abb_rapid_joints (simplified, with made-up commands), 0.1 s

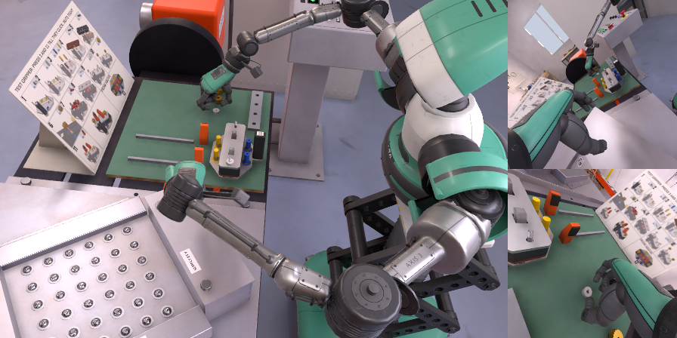R joints 113 74 -121 94 101 -35 -14, 555 -362 25, 0 -1 -100, 89 46 0, 19, tips 17 23 106, 17 70 108, 7 43 74, -10 40 66, -21 39 60. L joints 100 47 -84 81 130 -67 -60, 560 117 178, 1 -21 -98, -4 98 -21, 67, tips 15 -6 125, 24 -88 126, 6 -88 125, -10 -40 66, -21 -39 59. Torso joints 201. Base. Camera 480 752 951, -4 -68 -73, -100 -2 7
T_ROB_R: MoveAbsJ [113.3,74.2,-120.9,94.4,100.9,-35.4,-14.1], v10, fine, tool0;
T_ROB_R: g_MoveTo 18.7;
T_ROB_R: Set_thumb [16.8,23.3,106.5];
T_ROB_R: Set_index [17.2,70.5,107.9];
T_ROB_R: Set_middle [6.6,43.4,74.5];
T_ROB_R: Set_ring [-9.8,40.0,66.3];
T_ROB_R: Set_little [-21.1,38.9,59.9];
T_ROB_L: MoveAbsJ [99.9,47.5,-84.2,81.2,130.2,-67.4,-60.5], v10, fine, tool0;
T_ROB_L: g_MoveTo 67.2;
T_ROB_L: Set_thumb [15.2,-5.7,124.6];
T_ROB_L: Set_index [23.9,-88.2,125.6];
T_ROB_L: Set_middle [5.9,-87.6,125.3];
T_ROB_L: Set_ring [-9.6,-40.3,65.7];
T_ROB_L: Set_little [-21.3,-38.7,59.5];
Set_torso [200.8];
Set_base [0.0,0.0,0.0];

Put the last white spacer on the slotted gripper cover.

T_ROB_R: MoveAbsJ [111.7,73.6,-121.0,93.7,101.1,-33.9,-14.6], v80, fine, tool0;
T_ROB_R: g_MoveTo 17.9;
T_ROB_R: Set_thumb [16.8,24.7,106.5];
T_ROB_R: Set_index [17.2,68.9,108.0];
T_ROB_R: Set_middle [6.6,43.5,73.7];
T_ROB_R: Set_ring [-9.8,40.0,66.2];
T_ROB_R: Set_little [-20.9,38.8,60.0];
T_ROB_L: g_MoveTo 67.6;
T_ROB_L: Set_thumb [15.3,-5.8,124.6];
T_ROB_L: Set_index [23.8,-88.4,125.6];
T_ROB_L: Set_middle [5.9,-87.8,125.3];
T_ROB_L: Set_ring [-9.7,-40.4,65.4];
T_ROB_L: Set_little [-20.9,-38.7,58.9];
Set_base [0.1,-0.2,0.0];
